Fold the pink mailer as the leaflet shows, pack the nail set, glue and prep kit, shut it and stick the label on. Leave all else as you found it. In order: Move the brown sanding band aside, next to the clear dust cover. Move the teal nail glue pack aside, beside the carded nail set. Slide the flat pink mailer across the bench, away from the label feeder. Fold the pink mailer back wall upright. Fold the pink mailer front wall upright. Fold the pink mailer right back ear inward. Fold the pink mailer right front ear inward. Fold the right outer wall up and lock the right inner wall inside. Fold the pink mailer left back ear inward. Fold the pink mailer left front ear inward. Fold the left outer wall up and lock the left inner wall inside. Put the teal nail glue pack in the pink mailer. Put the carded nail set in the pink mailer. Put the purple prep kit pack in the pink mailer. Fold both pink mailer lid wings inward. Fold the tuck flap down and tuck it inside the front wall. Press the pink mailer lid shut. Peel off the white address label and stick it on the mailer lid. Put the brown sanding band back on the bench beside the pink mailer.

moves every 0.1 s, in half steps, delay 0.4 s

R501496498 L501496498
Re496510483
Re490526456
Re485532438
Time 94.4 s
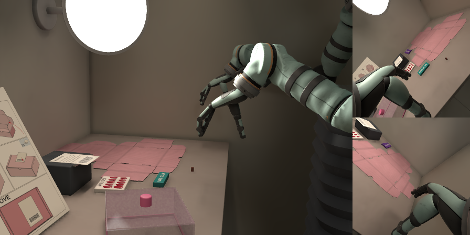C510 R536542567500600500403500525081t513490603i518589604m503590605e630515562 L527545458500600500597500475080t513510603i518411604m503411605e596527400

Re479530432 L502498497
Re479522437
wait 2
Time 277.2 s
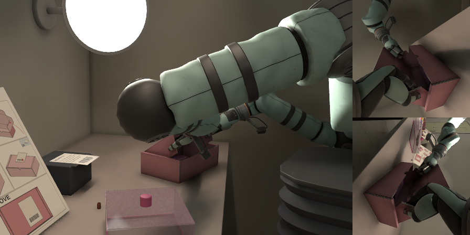C510 R525560521437565543435487425000t512532603i518541604m503545604e633559513 L498560482438565544451511414002t513474604i517461604m504458604e488518377

L503474443479510484500t500512501i500479501m500484501
L492478450481504478500t500516501i500477501m500483501
L486476458485494476500t500518501i500479501m500481501
L488468474493484477500t500519500i500481500m500480500
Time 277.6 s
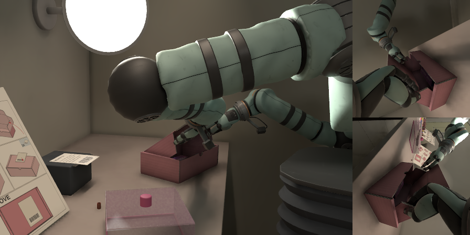C510 R525560521437565543435487425000t512532603i517541604m503545604e633559513 L503554476439567543445503417006t513476603i518458604m504455604e486511374

L491462487502476478500i500486500m500483500
L494456494505474477500t500506500
L495454497505472477500t501500500
L494456501506472480500t500498500i500499500
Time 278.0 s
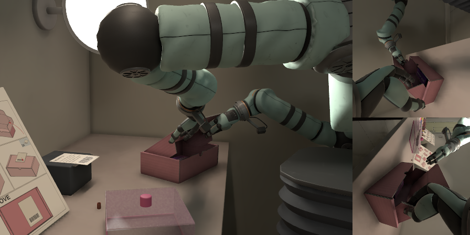C510 R525561521437565543435487425000t512532603i517541604m503545604e633559513 L501549465451580534446502416050t512494605i518431606m504433605e484495367

L497460508506472480500t500499500
L500466522507472481500
L501474539510470485500e490508541
L503480552509468489500
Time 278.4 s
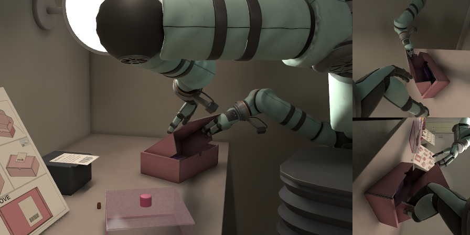C510 R525561521437565543435487425000t512532603i517541604m503545604e633559513 L500539464460588527468514406070t513502605i518420605m504419605e484489363

L505484560509468489500
L505486563511468490500
Rt504520491i498482489 L505486563511468490500
L506486561511468490500
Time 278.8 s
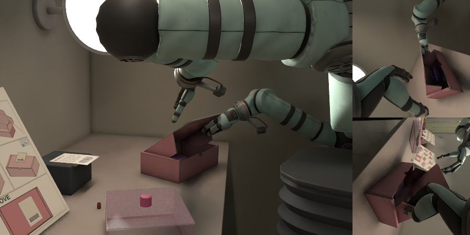C510 R525561520437565543435487425000t512532603i517541604m503545604e633559513 L500534472465591523493522403070t513502604i518420605m504419605e483491372

L508488562511468490500
L516490565511470490500
L525494566509476494500
L542500567506488499500e529510585
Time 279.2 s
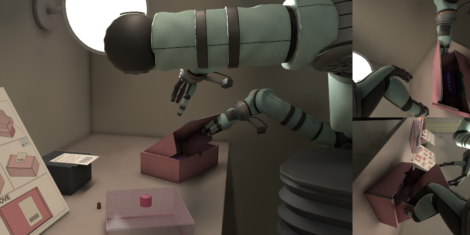C510 R525560521437565543435487425000t512532603i518541604m503545604e633559513 L501531486467592522519529406070t513502605i518420605m504419605e483496390

L557506570503496502500e535510586
L566510571503500502500e542514586
L565510565502500504500e546514577
L539504539e530508545
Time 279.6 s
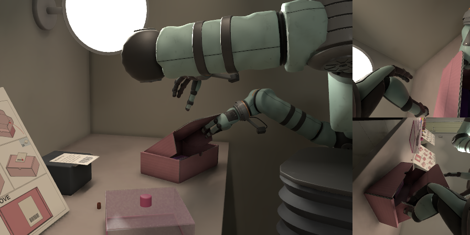C510 R525560521437565543435487425000t512532603i518540604m503545604e633559513 L506531501468592521537533413070t513502605i518420605m504419605e488499409

L512500510502502501500e509502513
hold
hold
hold
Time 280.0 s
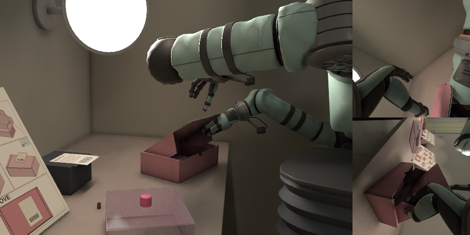C510 R525560521437565542435486425000t512532603i518541604m503545604e633559513 L518533514467592522537534413070t513502605i518420605m504419605e495502423

hold
R499498497503498499500t502510497i499490495m500499500
R499498497504498498500t500499500i500499500m500499500
R499496497505498496500i501501500m500501500
R505492496505496496500t500499500i501501500m500502500
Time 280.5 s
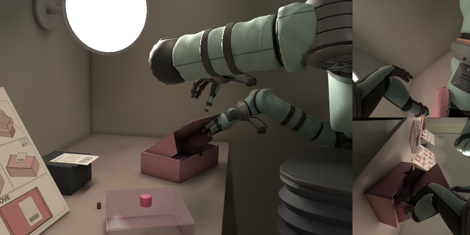C510 R525561521437565542435486425000t512532603i518541604m503545604e633560513 L518533515467591523536535413070t513502605i518420605m504419605e496502424

R527472484509492494500t500499500i500502500m500503500
R548454474508490491500t500501500i500500499m500501500
R542462479493496493500t500495500i500508500m500506500
R526478493475506494500t501488501i500518500m500512501
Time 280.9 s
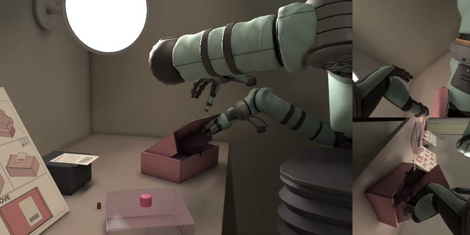C510 R525560520438565543437490423002t512529603i518542604m503546604e633559514 L518533515467591523536535413070t513502605i518420605m504419605e496502424

R515490502467510496500t501483501i500521501m500517501
R509496508467510496500t501488501i500515501e504500498 L501498498
R508498510465512495500
R508500510465512495500
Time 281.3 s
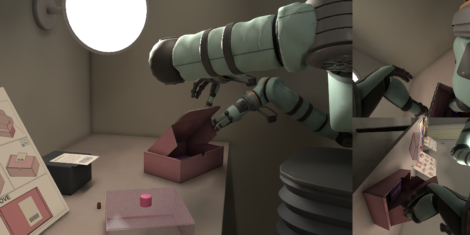C510 R533553517440569540439491422009t512527603i518547604m503550604e636556519 L519533515467591523536535413070t512502605i518420605m504419605e496502424

R509500508467512496500
R509500508467512496500
R506500509465512495500
R508500510465512495500
